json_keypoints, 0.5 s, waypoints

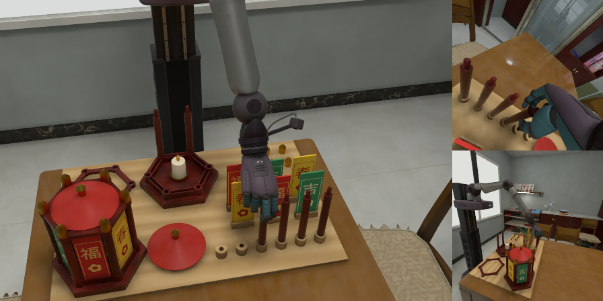R 724 113 944, 0 0 -100, 100 -1 0, 22, tips 15 27 125, 24 65 125, 6 65 125, -10 40 66, -21 39 59. Base. Camera 1427 -115 1756, -74 15 -65, 19 98 0
{"arm": {"points": [724.2, 113.0, 1063.8, 702.9, 112.8, 943.8, 745.3, 112.6, 943.7], "thumb": [15.1, 27.5, 124.5], "index": [24.0, 64.8, 125.4], "middle": [6.1, 64.8, 125.4], "ring": [-9.6, 40.4, 65.5], "little": [-21.5, 39.1, 59.4]}, "base": [0.0, 0.0, 0.000]}

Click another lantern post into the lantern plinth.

{"arm": {"points": [724.8, 112.7, 1029.6, 715.0, 112.3, 909.6, 735.0, 112.2, 909.7], "thumb": [15.1, 32.9, 124.1], "index": [24.1, 56.3, 125.5], "middle": [6.1, 56.7, 125.5], "ring": [-9.7, 40.8, 65.0], "little": [-21.3, 39.1, 59.5]}}
